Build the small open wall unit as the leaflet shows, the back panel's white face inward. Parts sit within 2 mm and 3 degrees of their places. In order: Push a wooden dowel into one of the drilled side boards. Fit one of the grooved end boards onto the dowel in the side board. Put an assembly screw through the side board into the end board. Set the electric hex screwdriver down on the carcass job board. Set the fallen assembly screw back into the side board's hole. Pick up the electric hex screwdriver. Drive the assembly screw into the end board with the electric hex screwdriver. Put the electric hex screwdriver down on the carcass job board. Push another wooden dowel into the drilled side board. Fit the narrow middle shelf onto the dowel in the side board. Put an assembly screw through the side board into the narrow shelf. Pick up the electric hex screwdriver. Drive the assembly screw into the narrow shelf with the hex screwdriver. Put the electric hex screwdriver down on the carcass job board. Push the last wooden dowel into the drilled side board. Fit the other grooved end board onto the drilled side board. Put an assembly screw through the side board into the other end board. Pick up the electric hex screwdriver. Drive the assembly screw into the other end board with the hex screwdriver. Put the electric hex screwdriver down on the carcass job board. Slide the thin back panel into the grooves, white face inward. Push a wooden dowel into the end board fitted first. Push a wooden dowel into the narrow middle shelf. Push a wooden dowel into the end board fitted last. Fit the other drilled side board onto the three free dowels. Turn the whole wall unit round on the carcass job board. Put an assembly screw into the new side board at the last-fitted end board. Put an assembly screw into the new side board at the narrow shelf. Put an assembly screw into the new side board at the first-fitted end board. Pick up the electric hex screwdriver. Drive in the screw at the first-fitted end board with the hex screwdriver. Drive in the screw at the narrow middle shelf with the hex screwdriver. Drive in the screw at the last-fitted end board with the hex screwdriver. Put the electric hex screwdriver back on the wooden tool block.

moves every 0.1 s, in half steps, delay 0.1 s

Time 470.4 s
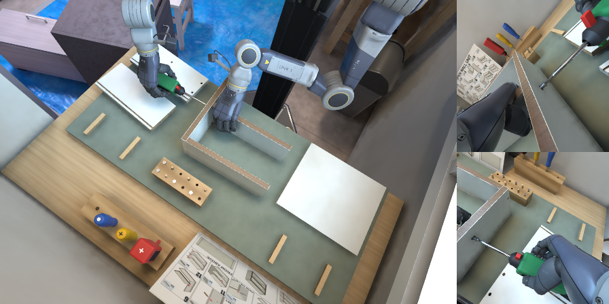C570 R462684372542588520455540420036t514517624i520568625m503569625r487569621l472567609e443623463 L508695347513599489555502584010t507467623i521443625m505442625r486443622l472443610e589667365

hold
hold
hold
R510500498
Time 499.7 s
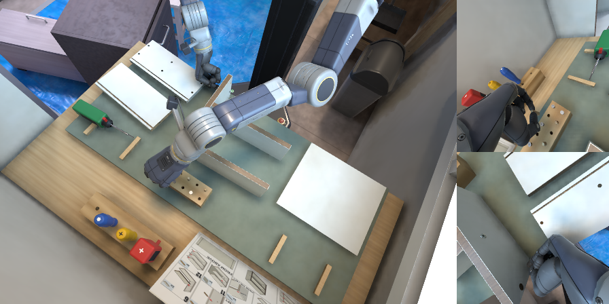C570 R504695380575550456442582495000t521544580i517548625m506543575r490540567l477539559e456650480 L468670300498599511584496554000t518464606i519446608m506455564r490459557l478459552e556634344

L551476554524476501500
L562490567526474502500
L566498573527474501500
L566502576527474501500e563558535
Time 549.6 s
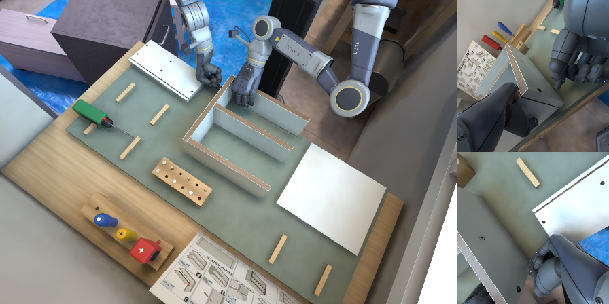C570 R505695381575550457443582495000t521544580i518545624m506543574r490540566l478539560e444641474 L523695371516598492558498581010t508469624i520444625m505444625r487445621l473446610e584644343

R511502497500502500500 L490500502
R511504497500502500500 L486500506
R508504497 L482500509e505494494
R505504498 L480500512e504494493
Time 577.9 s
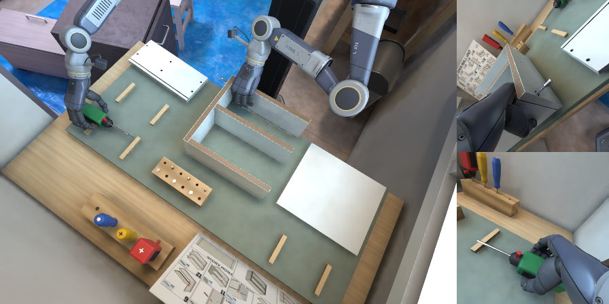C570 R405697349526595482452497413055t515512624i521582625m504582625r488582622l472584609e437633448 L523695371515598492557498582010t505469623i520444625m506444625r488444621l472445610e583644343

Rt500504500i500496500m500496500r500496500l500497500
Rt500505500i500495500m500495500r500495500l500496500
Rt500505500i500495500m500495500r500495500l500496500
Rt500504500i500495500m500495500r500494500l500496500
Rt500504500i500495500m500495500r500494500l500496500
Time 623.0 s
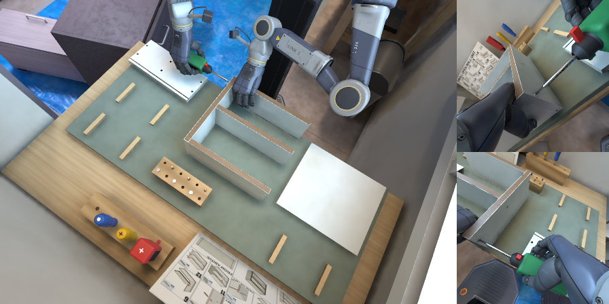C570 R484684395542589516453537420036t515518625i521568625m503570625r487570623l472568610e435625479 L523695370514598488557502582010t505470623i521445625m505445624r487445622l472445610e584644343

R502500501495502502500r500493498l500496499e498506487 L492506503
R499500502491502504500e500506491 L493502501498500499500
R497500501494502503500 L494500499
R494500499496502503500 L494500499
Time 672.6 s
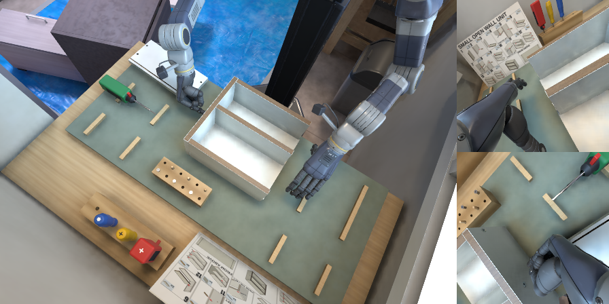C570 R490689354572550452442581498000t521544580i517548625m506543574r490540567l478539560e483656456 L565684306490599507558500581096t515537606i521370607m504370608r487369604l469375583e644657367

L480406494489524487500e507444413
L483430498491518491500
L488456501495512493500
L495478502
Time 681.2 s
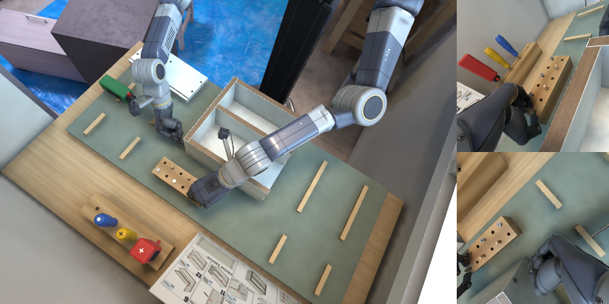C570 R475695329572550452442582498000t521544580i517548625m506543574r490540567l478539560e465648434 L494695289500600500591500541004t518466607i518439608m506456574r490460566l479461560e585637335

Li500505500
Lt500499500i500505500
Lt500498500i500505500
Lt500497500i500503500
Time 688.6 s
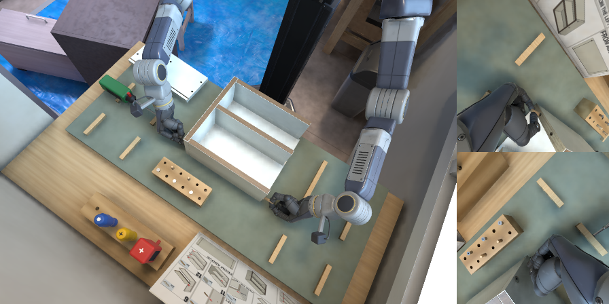C570 R476695328572550452442582498000t521544580i517548625m506543574r490540567l478539560e466648433 L541696284420532552490409541000t518464606i519446607m506455565r490458557l478459552e612647342

hold
hold
L500498504
R501500503 L497498505
R502500501 L496500507
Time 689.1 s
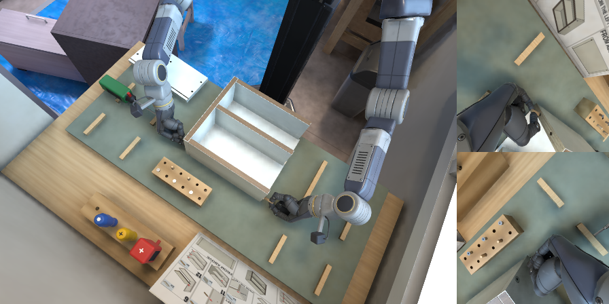C570 R476695328572550452442582498000t521544580i517548625m506543574r490540567l478539560e466648433 L541696284420532552490409541000t518464606i519446607m506455565r490458557l478459552e612647342

R502502501 L493500510
L493502510502500501500
L494504508503500504500
L496506507503500506500
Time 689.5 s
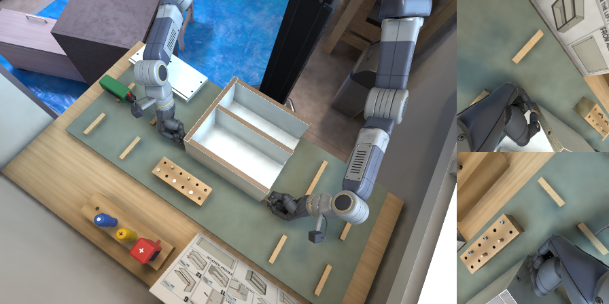C570 R477695328572550452442582498000t521544580i517548625m506543574r490540567l478539560e466648433 L540696285420530552492409540000t518464606i519446607m506455565r490458557l478459552e611648342

L496506507506500510500
L496506507504500509500
L499506506503500504500
L499506506502500501500
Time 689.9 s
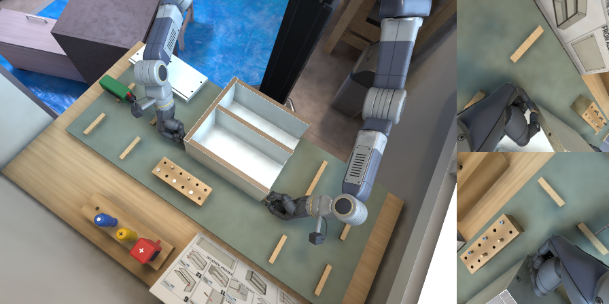C570 R477695328572550452442582498000t521544580i517548625m506543574r490540567l478539560e466648433 L539697286418524553497407537000t518464606i519446607m506455565r490458557l478459552e610648342

hold
hold
L496504507
L495504509
L494504511
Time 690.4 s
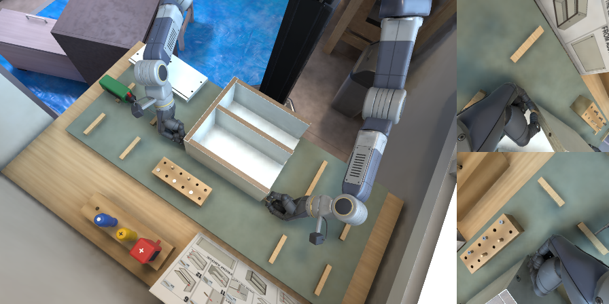C570 R477695328572550452442582498000t521544580i517548625m506543574r490540567l478539560e466648433 L539697285418524553497407537000t518465606i519446607m506455565r490458557l478459552e610648342

hold
hold
L497502510
hold
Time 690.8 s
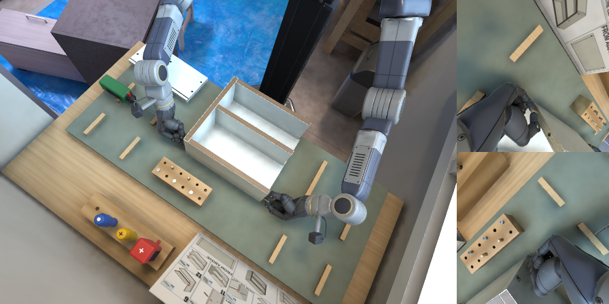C570 R477695328572550452442582498000t521544580i517548625m506543574r490540567l478539560e466648433 L539697286418524553497407537000t518465606i519446607m506455565r490458557l478459552e610648342

hold
L495504509t501495498
Lt501493497i501506497m500500499l500499500
L494504511r500499499l500499499
L492504511m500500499
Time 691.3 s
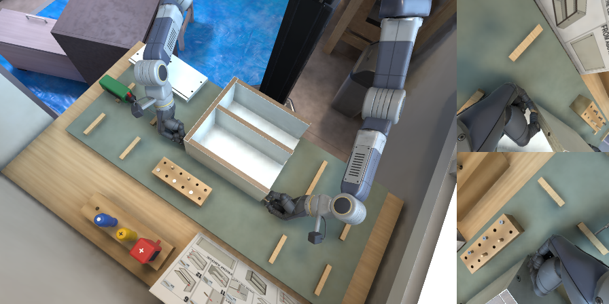C570 R477695328572550452442582498000t521544580i517548625m506543574r490540567l478539560e466648433 L538697286418524553497407537000t518464606i519446607m506455564r490458557l478459552e610648342

Lm500500499
hold
hold
hold
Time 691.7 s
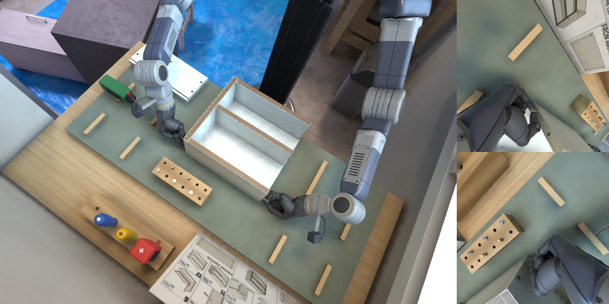C570 R477695328572550452442582498000t521544580i517548625m506543574r490540567l478539560e466648433 L538697286418524552497407537000t518464606i519446607m506455563r490457556l478458551e610648342

L497502510t501497499i501503499
Ri500499500 L498502508t500500499i500501500
L499504506t500502500i500499500
L502502505t500503501i500497500
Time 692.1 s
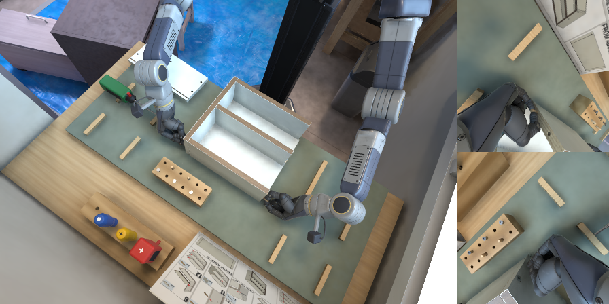C570 R477695328572550452442582498000t521544580i517548625m506543574r490540567l478539560e466648433 L538697286418524553497407537000t518465605i519446608m506455563r490457556l478458551e610648342

Lt500504502i499495500
Lt500503500
R495502504 L504504502t500500499i499495500
R492502507 L509504500
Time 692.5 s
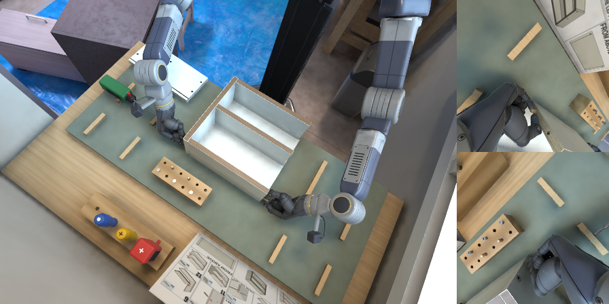C570 R476695328572550452442582498000t521544580i517547624m506543574r490540567l478539560e466648433 L538697286418524553497407537004t518469607i519444607m506455563r490457556l478458551e610648342

R485502510 L517502493i499495500
R482502513 L527500487i499495500
L529496488i499495500
R497502505 L523494492
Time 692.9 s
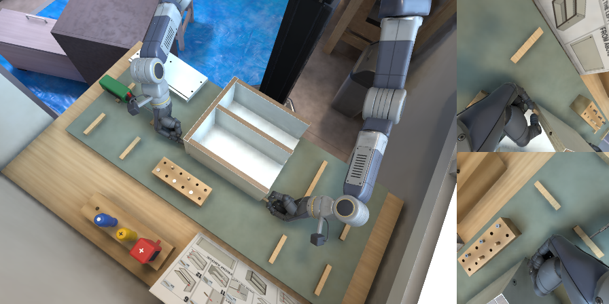C570 R473695330572550452442582498000t521544580i517547624m506543574r490540567l478539560e465648435 L541696284419524553497407537004t518468605i518441607m506455563r490457556l478458551e610647341

L513496498i499497501
hold
Li500501500
Li500502500
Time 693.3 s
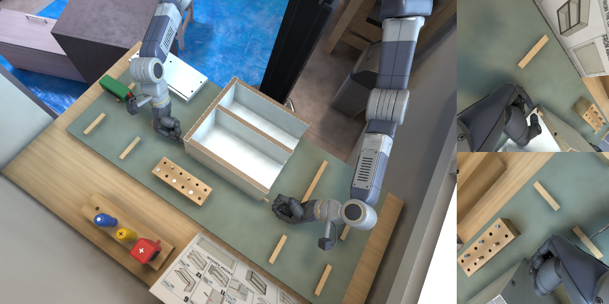C570 R473695330572550452442582498000t521544580i517547624m506543574r490540567l478539560e465648435 L544696283419523553497407537006t518468605i518438608m506455563r490457556l478458551e611646340

Li500501500m500501503r500501502l500501501
Li500499500m500500506r500500504l500500503
L501498503t500500501m500500506r500502505l500501504
L504490500m500500506r500500504
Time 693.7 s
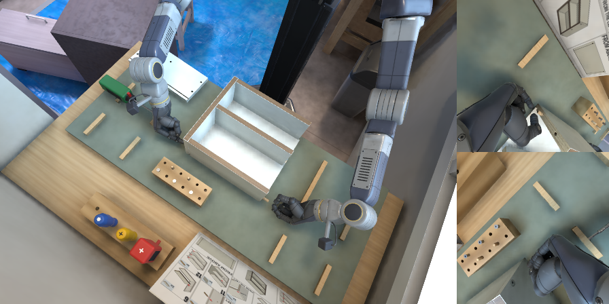C570 R473695330572550452442582498000t521544580i517547624m506543574r490540567l478539560e465648435 L544696283418523553497407536006t518468605i518439607m506456567r490457559l478459553e611646340

L510482498m500501505r500500502l501502504
L517474493m500500502r500500502
L520470492m500500502r500500502l501501503
L517472493r500500502
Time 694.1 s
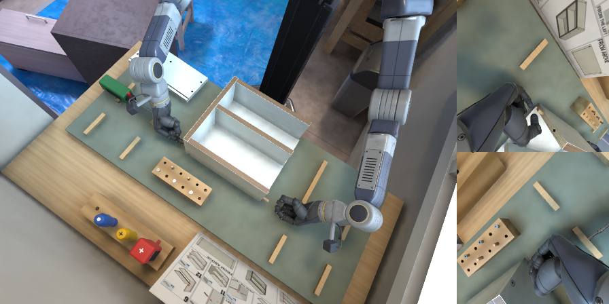C570 R473695330572550452442582498000t521544580i517547624m506543574r490540567l478539560e465648435 L547691281418523553497407536006t518468606i518438607m507456572r490458563l479461558e613644339

L513480498r500500501
L506488501t499500500r500501501l500500501
Lm500500501
Lr500501501
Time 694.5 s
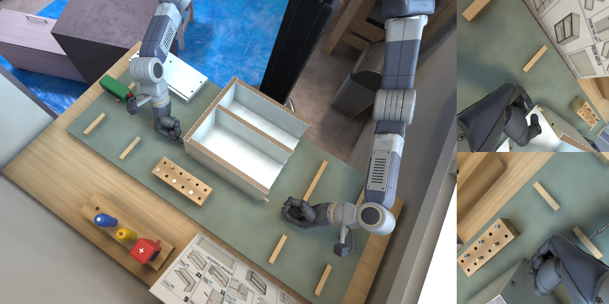C570 R473695330572550452442582498000t521544580i517547624m506543574r490540567l478539560e465648435 L549688279418523553497407537006t518468606i518438607m507456574r490458565l479461559e614644339

Lr500501501
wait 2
L500500504t504499501i499497503m500500501
Lt524487502i498478510m499499515r500501505l500500501
Lt541470495i500450508m497470546r498491535l500499516
Lt542455482i503432490m497417542r494449553l493478540
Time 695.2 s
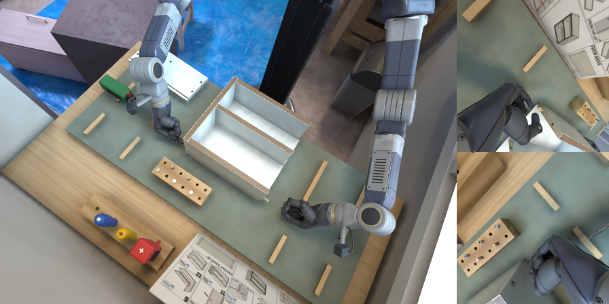C570 R473695330572550452442582498000t521544580i517547624m506543574r490540567l478539560e465648435 L549688279419523553497407536006t525465608i517431613m506457579r490460567l478461560e613643338

Lt521448470i507449484m499400511r493405530l483435535
Lt496455471i509475486m501428484r494413499l481425510
Li506485489r499452482l488445488
Lt491490493i501498498m501477485l498484492
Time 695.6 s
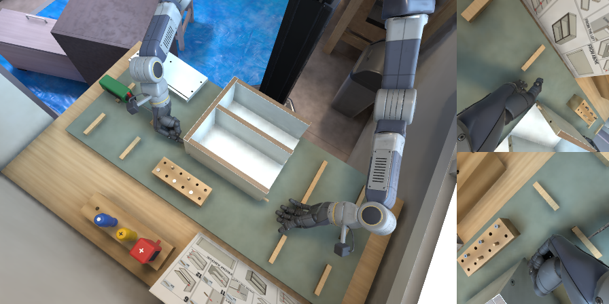C570 R473695331572550452442582498000t521544580i517547624m506543574r490540567l478539560e465648435 L548685280418522553498407536016t563401577i524366606m503374622r483379616l461393598e613643338

Lt497507506i496522515m500502500r500494496l500497497
Lt495522512i492552524m501551500r502533505l502520511
Lt485536513i495577517m502576473r505572482l510555507
R499500502 Lt473544502i498563504m502566454r505572456l515571480
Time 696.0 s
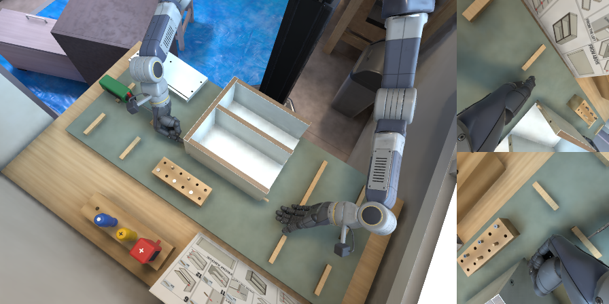C570 R474695330572550452442582498000t521544580i517547624m506543574r490540567l478539560e465648434 L549687279419523553497407536000t553411585i518401625m503407625r485400621l462397600e613643338

Lt473537495m504530459r504541448l513551458
Lt481524496i500511497m501507482l509519463
Lt490508498i499500500m500502493
R499502502 Lt492507498i499493502m500501495r500500496l501500495
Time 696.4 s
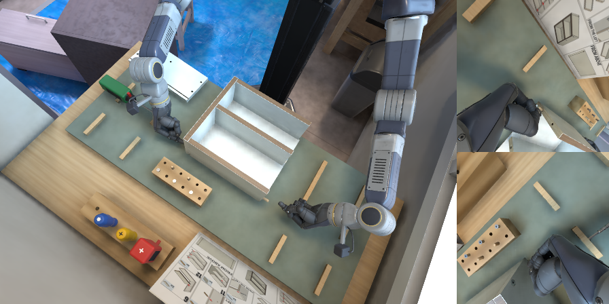C570 R473695330572550452442582498000t521544580i517547624m506543574r490540567l478539560e465648435 L549687279419523553497407537000t531449585i518459622m506456579r490460568l477461563e613643338

L498504504498500499500t492505497i498492501r500500498
L498510504496500495500t493507497
L497520505494502490500t495503496
R500500504 L494526503491502486500t498502498i499496501
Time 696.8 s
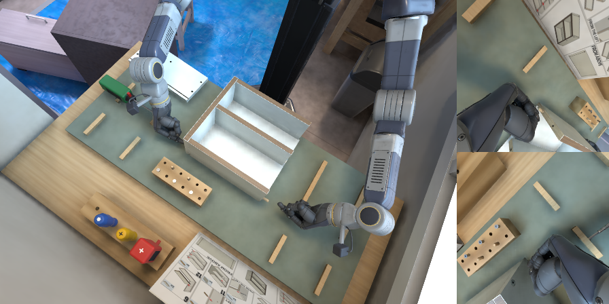C570 R474695330572550452442582498000t521544580i517547624m506543574r490540567l478539560e465648435 L549689279419526553495408538000t523455583i517452623m506457575r490460566l478461560e613644339

L495526502491500486500t499501498i499500501
L496522503492500489500
L498514504495500493500
L498506504i500501500
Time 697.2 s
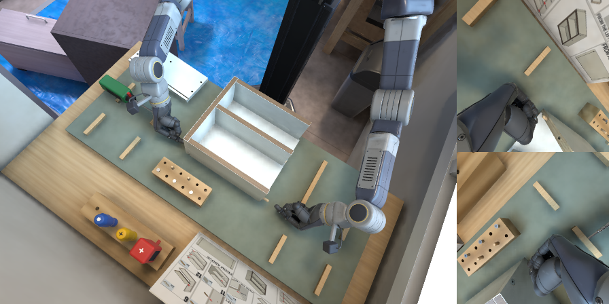C570 R474695330572550452442582498000t521544580i517547624m506543574r490540567l478539560e465648435 L548695279423536552487411543000t522457581i517451624m506457575r490460566l478461560e612644339

Li500502499
Lt499499499i500503499
Li500503499
Li500502500
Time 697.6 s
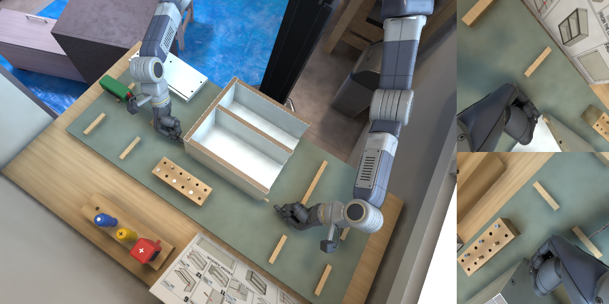C570 R474695330572550452442582498000t521544580i517547624m506543574r490540567l478539560e465648435 L548696279423537551486411544000t522457581i517453624m506457575r490460566l478461560e612644339

hold
Li500500501
Li500498501
R502502501 L498498508
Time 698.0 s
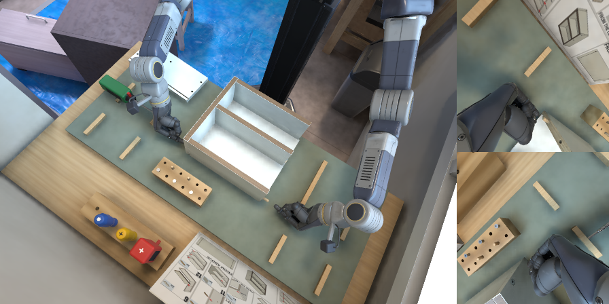C570 R474695330572550452442582498000t521544580i517547624m506543574r490540567l478539560e465648435 L548696279423537551486411544000t521456580i518454624m506457575r490460566l478461560e612644339

R503502499 L492498511e505494496
R505502498 L488500514
R509502496 L488498514
R512502495 L487498516
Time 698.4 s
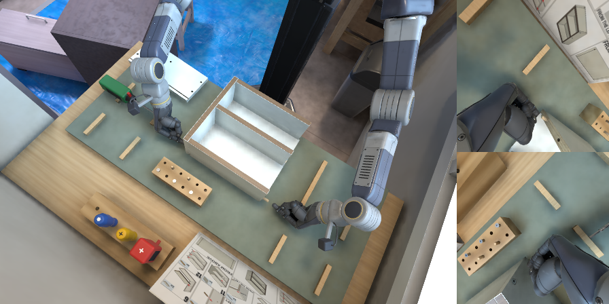C570 R475695330572550452442582498000t521544580i517547624m506543574r490540567l478539560e466648434 L546695280423537551486411544000t521456580i518452625m506457575r490460566l478461560e613645339

R511502497 L487500516
R508500497 L488502514
R508500497 L488500514
R507500499 L485500515
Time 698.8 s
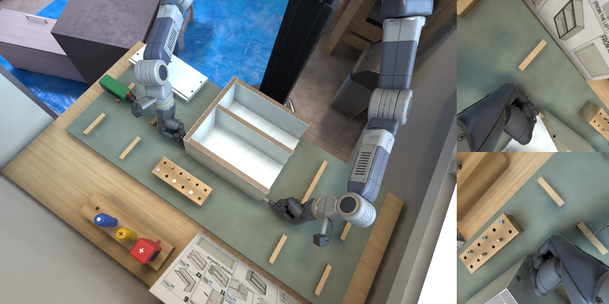C570 R477695328572550452442582498000t521544580i517548624m506543574r490540567l478539560e466648433 L544695282423537551486411544000t521456580i518452625m506457575r490460566l478461560e612646341

R511502497 L481500519
R514502496i500499500 L476500524
R519502494 L471500525i500501500
R522504493 L466502530
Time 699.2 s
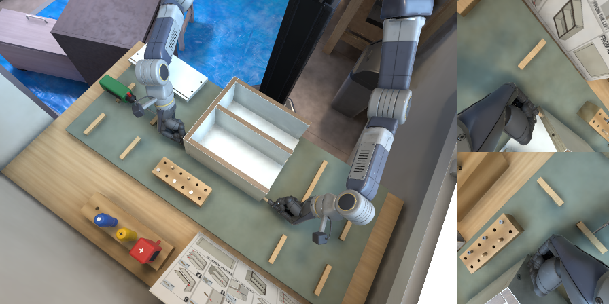C570 R477694328571551452442581499000t521544580i517549625m506543574r490540567l478539560e466648433 L543695283422538550485412544000t521456580i517451625m506457575r490460566l478461560e613647341

R523506492499498497500 L463502532i500502499
R528506490 L461502536i500502499
R532504487 L457504538
R534504486 L454504539i500502499
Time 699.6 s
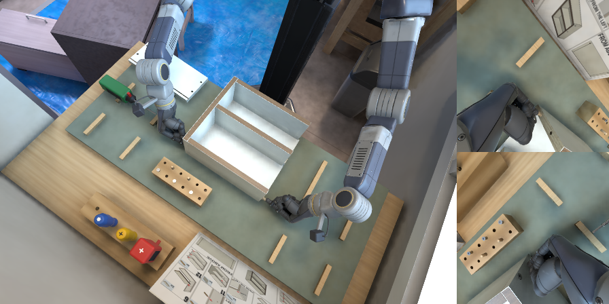C570 R477694328570551451441581500000t521544580i517549625m506543574r490540567l478539560e466648433 L541695284422539549484412545000t521456580i517451625m506457575r490460566l478461560e612648342

R537506486e504494475 L453502543
R540508485 L453502543
R541508483i501496499 L454504541
L458504537i500503499
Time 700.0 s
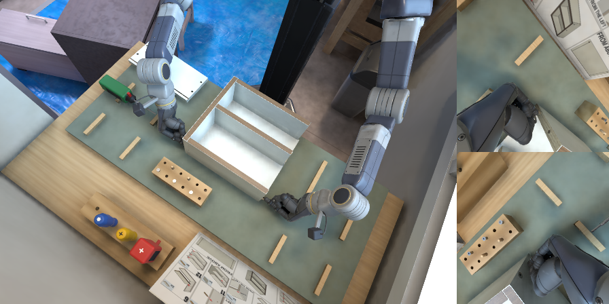C570 R477694328570552451441580501000t521544580i517550625m506543574r490540567l478539560e466648433 L540695284422539548483412545000t521456580i517451625m506457575r490460566l478461560e612648343

Ri501495498 L465504531
R534508486 L476504524
R525508491i501494498 L487504516
R514508496i501496499 L500502504i500502499
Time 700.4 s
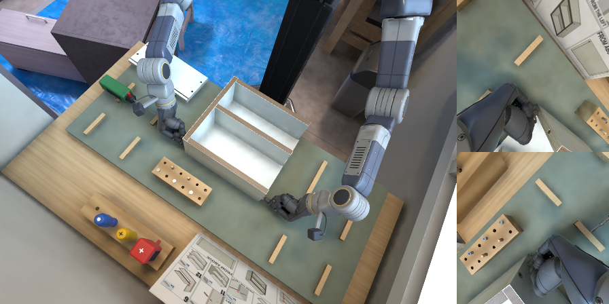C570 R477694328570552451441581501000t521544580i517551625m506543574r490540567l478539560e466648433 L541695284422538550485412544000t521456580i517452625m506457575r490460566l478461560e612647342

R504508502i501496499 L512500495
R492506507i501494498 L522500489
R482502513i501495498 L528500485i500499500
R481500515i500498499 L522498489
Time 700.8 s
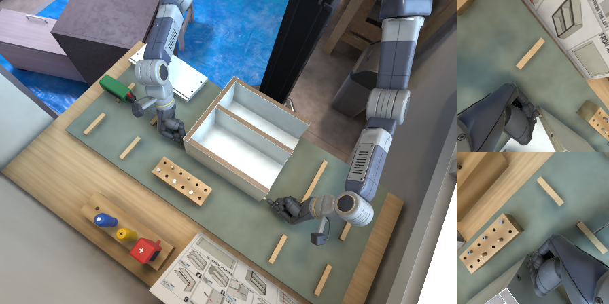C570 R476695329572550452442582499000t521544580i518546624m506543574r490540567l478539560e466648434 L544696281423537551486411544000t521456580i518455624m506457575r490460566l478461560e612646340

R485502512i499503501 L510498498
R488502510
Li499496501
hold
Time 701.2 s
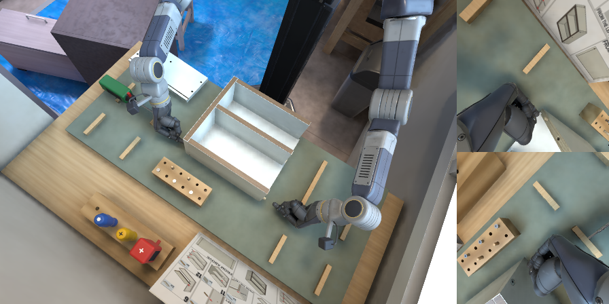C570 R473695331572550452442582499000t521544580i517547624m506543574r490540567l478539560e466648435 L547695280423537551486411544000t521456580i518455623m506457575r490460566l478461560e612645340

Li500498501
hold
hold
L504496500498502499500i499499500e507486488
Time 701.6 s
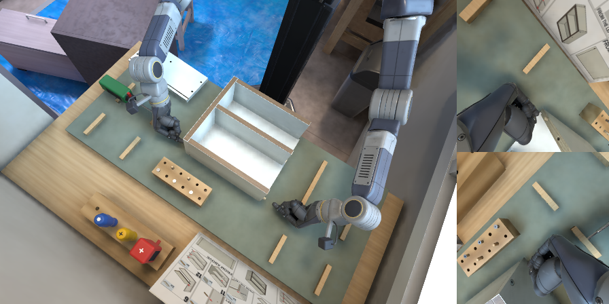C570 R473695331572550452442582499000t521544580i517548624m506543574r490540567l478539560e466648435 L547695280423537551486411544000t521456580i518454624m506457575r490460566l478461560e612645340

L512488495496504500500
L518474491491510500500
L516460491487516500500i500498501
L513448493483520498500i500498501
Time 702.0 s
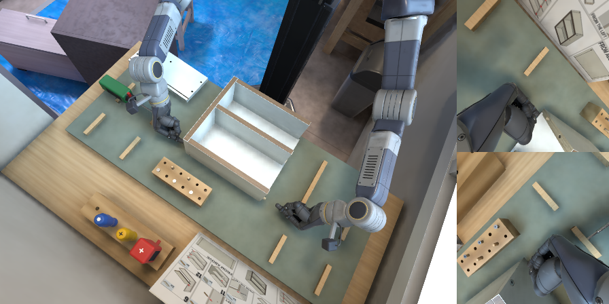C570 R473695331572550452442582499000t521544580i517548624m506543574r490540567l478539560e465648435 L550691278426540554489413549000t521456580i518454624m506457575r490460566l478461560e615642338

L508440497480524499500
L506436497478526500500
L506436497478526500500
L505440498480524499500
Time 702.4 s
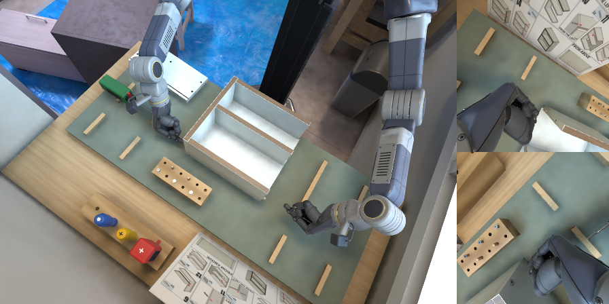C570 R473695331572550452442582499000t521544580i517548624m506543574r490540567l478539560e465648435 L552678276437550559498422563000t521456580i518452624m506457575r490460566l478461560e617638335

L505448498483522498500
L504462500487516500500e512474486
L502476501491510500500
L501488503496504500500
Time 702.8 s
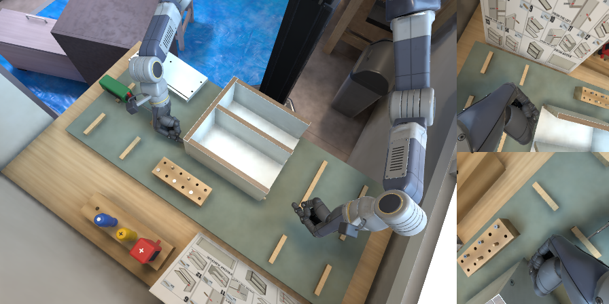C570 R473695331572550452442582499000t521544580i517548624m506543574r490540567l478539560e466648435 L554669275446557561507430571000t521456580i518452624m506457575r490460566l478461560e619634333

hold
hold
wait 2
Li499499500
Lt500500508i499491502
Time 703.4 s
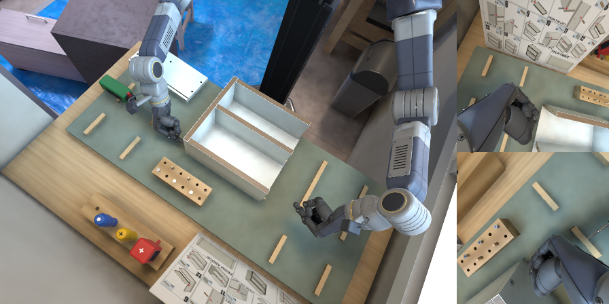C570 R473695331572550452442582499000t521544580i517548624m506543574r490540567l478539560e466648435 L554668275447558561508431572000t521456580i518452624m506457575r490460566l478461560e619634333

Lt498508529i497472504
Lt496533542i498455502
Lt495551533i499454497l501500500
Lt497545514i501470495
